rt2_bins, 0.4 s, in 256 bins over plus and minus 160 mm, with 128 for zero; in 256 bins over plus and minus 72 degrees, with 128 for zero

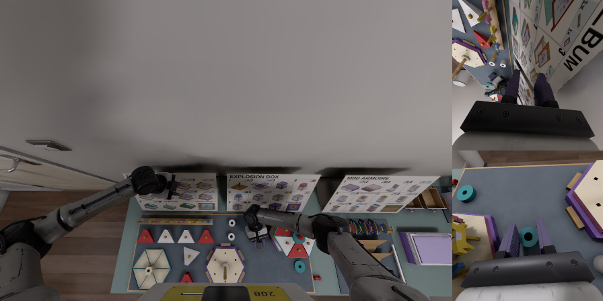R 82 -163 55, -79 -20 -58, -25 97 0, 32. L 319 217 280, -3 -30 -95, 100 -9 0, 28. Base. Head 0 69. Camera 216 0 995, 36 0 -93, 0 -100 0

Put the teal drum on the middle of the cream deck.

0 120 140 175 128 128 128 254 128 128 128 128 128 128 178 128 128 128 128 128
